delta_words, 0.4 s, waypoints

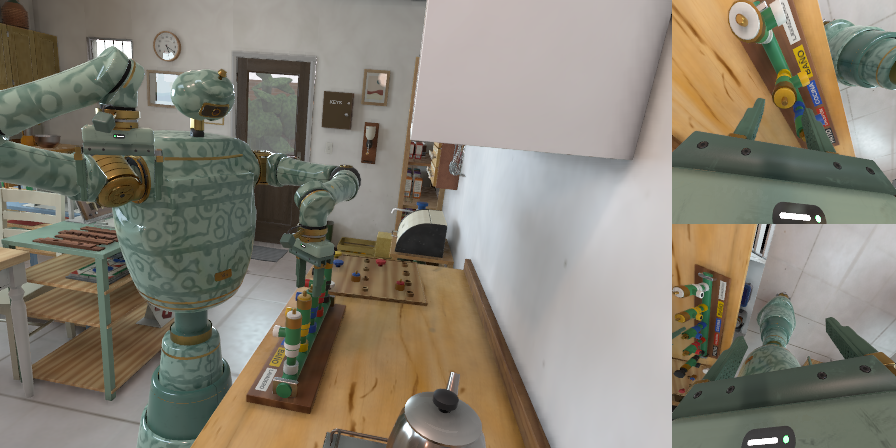R -383 177 758, 0 100 0, -90 0 -43, 110. L -32 404 915, 0 100 0, -66 0 75, 52. Base. Camera 619, 2 26 97, 100 -8 0

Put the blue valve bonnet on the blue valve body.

R right 1 away 1 tipaway 0 L right 90 down 19 away 133 ccw 6 B500500500
